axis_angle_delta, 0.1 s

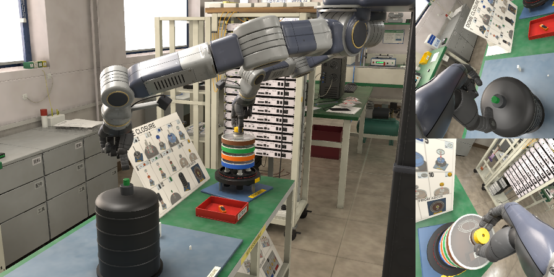R 480 -141 246, 0 0 -100, 58 -81 0, 34, tips 15 22 125, 24 72 126, 6 71 125, -10 42 60, -22 40 55. L 510 509 278, 0 0 -100, -64 77 0, 30, tips 16 -16 107, 16 -78 107, 7 -44 74, -10 -40 66, -21 -39 59. Base. Camera -111 1341 611, 42 -87 -25, -90 -44 0

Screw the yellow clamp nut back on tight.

right position: 0.0 0.0 0.0; gripper: 3.5; thumb: 0.0 0.0 0.0; index: 0.0 0.0 0.0; middle: 0.0 0.1 0.0; ring: 0.0 -0.3 0.4; little: 0.1 0.0 0.2
left position: 0.0 0.0 0.0; thumb: -0.1 0.0 0.0; index: 0.0 0.0 0.0; middle: 0.0 0.0 0.0; ring: 0.0 0.0 -0.1; little: 0.0 0.0 -0.1
base: 0.0 0.0 0.0
